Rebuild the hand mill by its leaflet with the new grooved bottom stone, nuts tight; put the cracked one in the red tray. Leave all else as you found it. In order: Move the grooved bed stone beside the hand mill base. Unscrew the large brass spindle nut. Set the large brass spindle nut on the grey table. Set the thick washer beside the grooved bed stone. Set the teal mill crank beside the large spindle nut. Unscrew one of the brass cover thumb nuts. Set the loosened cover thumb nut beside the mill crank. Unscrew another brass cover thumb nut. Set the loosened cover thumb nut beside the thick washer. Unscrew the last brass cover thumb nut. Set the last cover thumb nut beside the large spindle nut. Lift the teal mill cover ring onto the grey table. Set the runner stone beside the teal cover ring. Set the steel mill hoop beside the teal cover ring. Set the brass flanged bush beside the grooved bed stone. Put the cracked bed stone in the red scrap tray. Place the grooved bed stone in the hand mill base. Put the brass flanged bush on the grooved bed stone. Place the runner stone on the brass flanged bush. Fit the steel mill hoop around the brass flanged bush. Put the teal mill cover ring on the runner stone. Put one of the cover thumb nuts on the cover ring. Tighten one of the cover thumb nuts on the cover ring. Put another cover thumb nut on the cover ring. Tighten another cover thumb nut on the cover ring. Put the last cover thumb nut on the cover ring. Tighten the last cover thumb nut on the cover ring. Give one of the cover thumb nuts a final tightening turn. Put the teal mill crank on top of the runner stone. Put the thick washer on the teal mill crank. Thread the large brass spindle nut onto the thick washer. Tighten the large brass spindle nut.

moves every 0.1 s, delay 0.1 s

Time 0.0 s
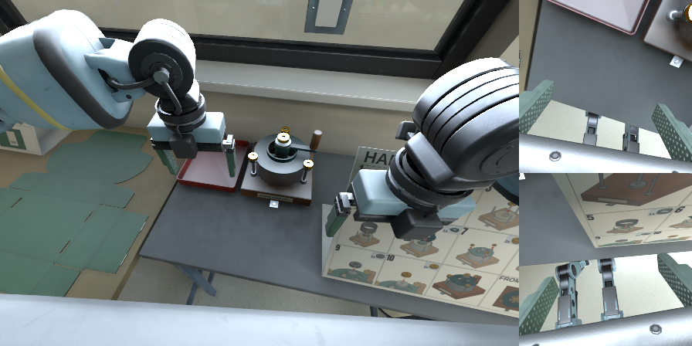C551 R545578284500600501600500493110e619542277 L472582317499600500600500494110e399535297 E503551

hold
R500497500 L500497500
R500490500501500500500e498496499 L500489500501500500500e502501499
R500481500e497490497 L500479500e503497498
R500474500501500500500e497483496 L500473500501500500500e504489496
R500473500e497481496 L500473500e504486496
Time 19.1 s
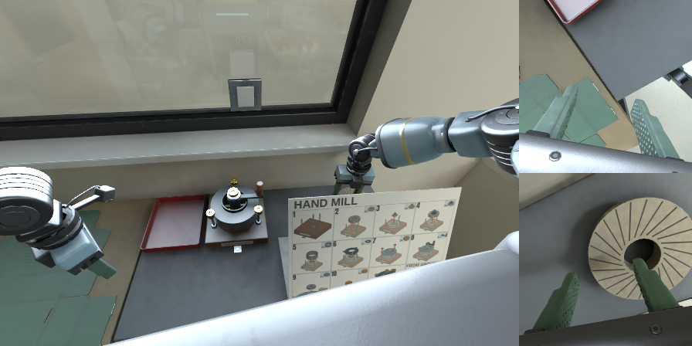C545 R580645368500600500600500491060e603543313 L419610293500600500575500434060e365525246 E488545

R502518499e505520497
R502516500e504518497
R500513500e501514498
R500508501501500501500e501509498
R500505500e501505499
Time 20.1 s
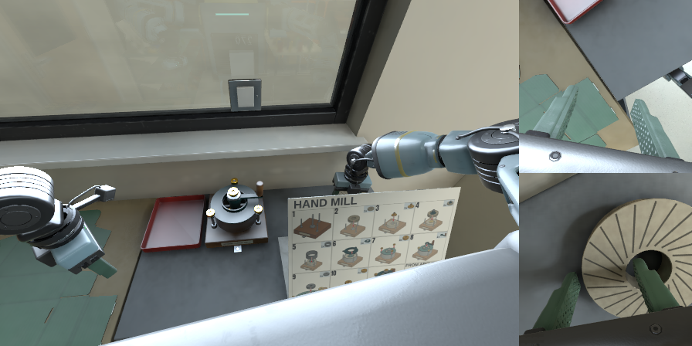C545 R581654369499600500600501491060e604552312 L418610294500600500575500434060e366526247 E488545

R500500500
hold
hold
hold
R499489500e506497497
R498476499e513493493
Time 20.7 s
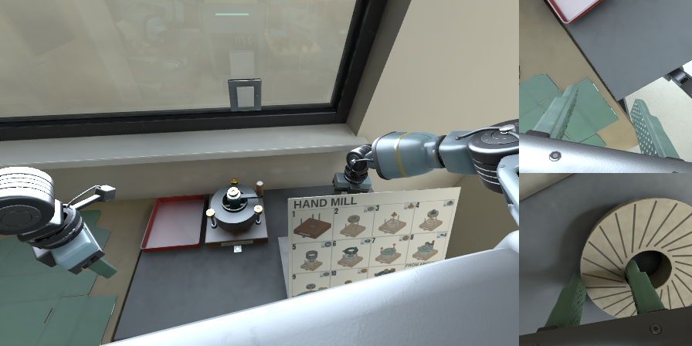C545 R580654368499600500600501491044e605552312 L418610294500600500575500434060e365526246 E488545

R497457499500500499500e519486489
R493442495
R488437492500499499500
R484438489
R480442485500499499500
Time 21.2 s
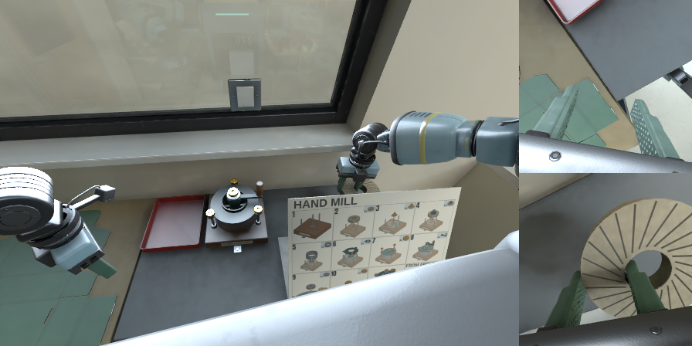C545 R577628366499600501600501491034e615540305 L418610294500600500575500434060e365525246 E488545

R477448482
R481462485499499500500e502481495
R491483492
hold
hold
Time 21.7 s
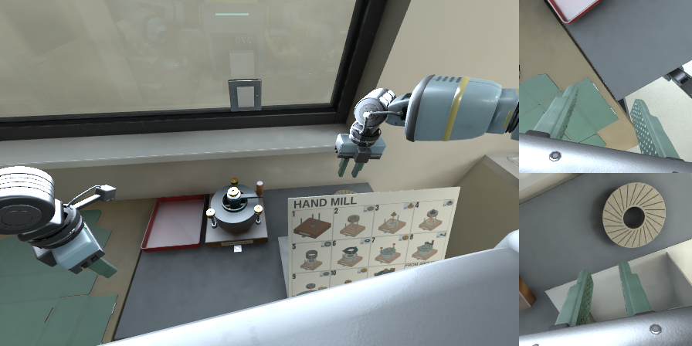C545 R568609360500600501600500493030e616533303 L418611294500600500575500434060e366526247 E488545

hold
hold
R502511502500502500505
R505525506500504500516
R507541509500507500500
